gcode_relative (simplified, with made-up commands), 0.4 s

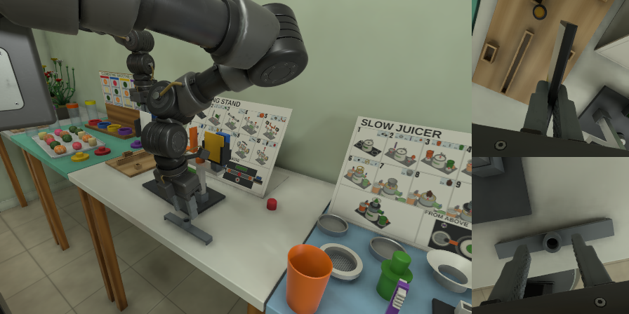R 351 -114 65, 20 5 -98, 23 -97 0, 47. L 455 351 182, 0 -1 -100, 45 -89 1, 8. Base. Camera 109 -587 448, 60 69 -41, 76 -64 2

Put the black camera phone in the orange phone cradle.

T2 G91 G1 X36.4 Y-42.3 Z53.5 A0.4 B0.5 C16.3 S4.9
